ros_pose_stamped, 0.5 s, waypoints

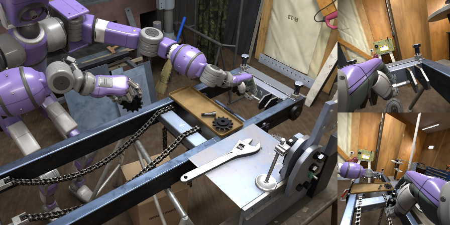R 570 37 977, 0 51 -86, 74 58 34, 35, tips 15 13 124, 15 81 125, 7 45 63, -10 43 56. L 730 562 774, 45 28 -85, -12 -92 -37, 5, tips 14 -32 124, 16 -59 125, 7 -45 63, -10 -38 59. Base. Camera 1203 -507 1555, -52 60 -61, 76 65 -1
right_pose: {position: {x: 0.5700, y: 0.0371, z: 0.9769}, orientation: {x: -0.393, y: -0.881, z: -0.241, w: 0.110}}
right_gripper: {position: 0.0347}
right_thumb: {thumb_x: 0.0152, thumb_y: 0.0132, thumb_z: 0.1243}
right_index: {index_x: 0.0146, index_y: 0.0810, index_z: 0.1254}
right_middle: {middle_x: 0.0066, middle_y: 0.0450, middle_z: 0.0630}
right_ring: {ring_x: -0.0100, ring_y: 0.0432, ring_z: 0.0562}
left_pose: {position: {x: 0.7301, y: 0.5618, z: 0.7745}, orientation: {x: -0.955, y: 0.103, z: -0.219, w: 0.171}}
left_gripper: {position: 0.0049}
left_thumb: {thumb_x: 0.0141, thumb_y: -0.0320, thumb_z: 0.1238}
left_index: {index_x: 0.0157, index_y: -0.0589, index_z: 0.1255}
left_middle: {middle_x: 0.0068, middle_y: -0.0449, middle_z: 0.0627}
left_ring: {ring_x: -0.0100, ring_y: -0.0379, ring_z: 0.0588}
base: {forward: 0.0000, left: 0.0000, turn_left: 0.000}

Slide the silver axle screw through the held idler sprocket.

right_pose: {position: {x: 0.5698, y: 0.0369, z: 0.9780}, orientation: {x: -0.393, y: -0.881, z: -0.241, w: 0.109}}
right_gripper: {position: 0.0201}
right_thumb: {thumb_x: 0.0174, thumb_y: 0.0353, thumb_z: 0.1203}
right_index: {index_x: 0.0164, index_y: 0.0622, index_z: 0.1231}
right_middle: {middle_x: 0.0066, middle_y: 0.0450, middle_z: 0.0629}
right_ring: {ring_x: -0.0100, ring_y: 0.0432, ring_z: 0.0561}
left_pose: {position: {x: 0.7342, y: 0.5622, z: 0.7747}, orientation: {x: -0.954, y: 0.116, z: -0.219, w: 0.170}}
left_gripper: {position: 0.0000}
left_thumb: {thumb_x: 0.0171, thumb_y: -0.0494, thumb_z: 0.1182}
left_index: {index_x: 0.0184, index_y: -0.0422, index_z: 0.1190}
left_middle: {middle_x: 0.0068, middle_y: -0.0449, middle_z: 0.0625}
left_ring: {ring_x: -0.0100, ring_y: -0.0378, ring_z: 0.0587}
